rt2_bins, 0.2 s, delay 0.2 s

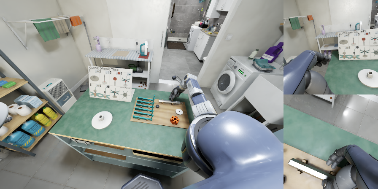R 487 -575 919, -15 56 -81, 68 -54 -50, 33, tips 15 23 124, 24 71 125, 6 71 125, -10 40 66, -21 39 60. L 515 349 1169, 15 -58 -80, -92 21 -32, 96, tips 15 12 123, 21 -106 124, 4 -106 125, -13 -107 122, -28 -104 102. Base. Camera 106 -43 1533, 63 -36 -69, -50 -87 0

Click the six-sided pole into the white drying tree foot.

0 127 133 121 128 128 128 166 128 128 128 128 128 128 128 128 128 128 128 128 128 128 128 128 128 128 128 128 128 0 128 128 128 128 128 128 128 128 128 128 128 128 128 128 128 128 128 128
